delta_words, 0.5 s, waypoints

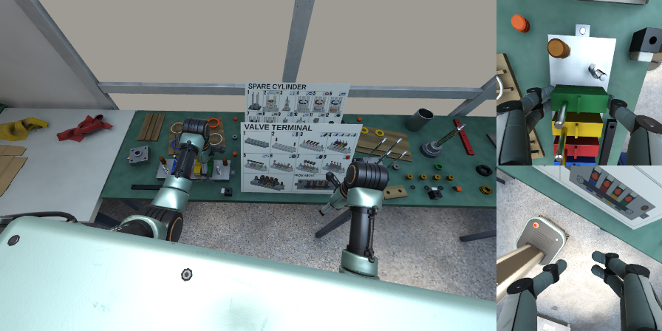R 283 666 220, 0 100 0, 86 1 50, 36, tips 0 -27 145, 12 27 147, -12 26 147. L -167 733 427, 0 100 0, -2 0 -100, 71, tips 0 45 145, 12 -43 146, -12 -44 147. Base. Camera 788, 0 86 51, 100 0 0

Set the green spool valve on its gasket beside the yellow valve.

R away 1 tipaway 0 close 1t500500501i500500500m500500500 L left 2 up 23 near 1 tipaway 0 open 11t500506500i500494500m500494500 B500500500
